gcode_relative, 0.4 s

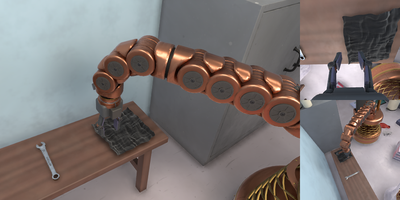R 576 -520 402, 0 -6 -100, -99 -17 1, 47. Camera 779 65 1023, -40 -67 -62, -89 45 9

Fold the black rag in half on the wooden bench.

G91 G1 X8.7 Y-15.6 Z-41.3 A-3.9 B0.4 C3.0 S28.7
